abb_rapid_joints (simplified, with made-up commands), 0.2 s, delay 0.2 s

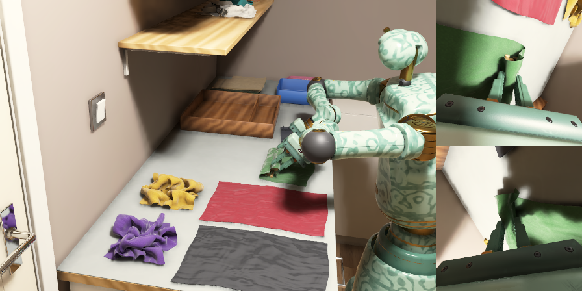R joints 97 31 -96 134 68 -114 52, 508 -74 37, 73 9 -68, -68 6 -73, 20. L joints 107 29 -104 130 71 -106 46, 519 73 36, 70 -6 -71, 70 -6 71, 20. Torso joints 194. Base. Camera 466 1579 740, 16 -91 -39, -98 -19 3
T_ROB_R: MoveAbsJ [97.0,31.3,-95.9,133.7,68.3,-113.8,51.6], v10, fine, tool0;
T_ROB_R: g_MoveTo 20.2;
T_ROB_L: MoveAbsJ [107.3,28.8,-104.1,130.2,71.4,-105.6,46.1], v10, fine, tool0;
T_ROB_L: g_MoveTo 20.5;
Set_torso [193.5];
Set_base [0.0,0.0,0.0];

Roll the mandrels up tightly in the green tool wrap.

T_ROB_R: MoveAbsJ [96.4,31.1,-96.3,133.2,67.7,-114.5,52.7], v20, fine, tool0;
T_ROB_R: g_MoveTo 13.1;
T_ROB_L: MoveAbsJ [106.6,28.8,-104.9,130.3,70.4,-106.0,46.5], v20, fine, tool0;
T_ROB_L: g_MoveTo 13.0;
Set_base [-0.1,0.0,0.0];
